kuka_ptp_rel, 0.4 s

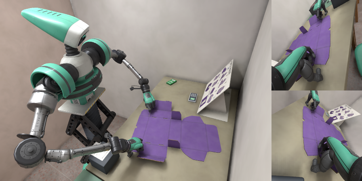R joints 32 65 -68 109 79 -28 -34, 372 -163 5, 6 8 -99, 45 89 10, 26, tips 16 18 107, 16 75 107, 6 44 75, -10 40 66, -21 39 59. L joints 4 66 -39 112 77 -32 -36, 355 201 3, 7 -7 -100, -53 84 -10, 26, tips 17 -19 106, 16 -75 107, 6 -44 75, -10 -40 66, -22 -39 60. Torso joints 383. Base. Camera 621 -675 792, -31 78 -55, 95 31 -10

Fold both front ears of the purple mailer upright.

R: PTP_REL {A1 -0.23, A2 -0.67, A3 -0.14, A4 -0.99, A5 0.24, A6 0.26, A7 -0.74}
R: GRIP(26.1)
R: SET_thumb({thumb_x -1.0, thumb_y 1.3, thumb_z 0.5})
L: PTP_REL {A1 0.08, A2 -0.75, A3 -0.32, A4 -0.89, A5 -0.01, A6 0.08, A7 -0.67}
L: GRIP(26.1)
